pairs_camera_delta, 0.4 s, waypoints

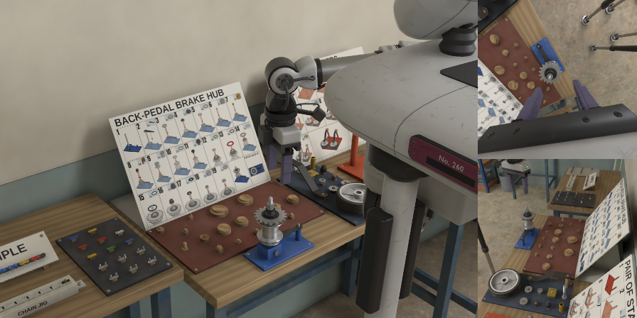R 88 27 1467, 0 88 47, 37 44 -82, 60. Camera 948, 1 -88 -47

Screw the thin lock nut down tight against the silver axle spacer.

position x=+26 y=-12 z=-47 rotation rx=-0.3 ry=+0.1 rz=-0.2
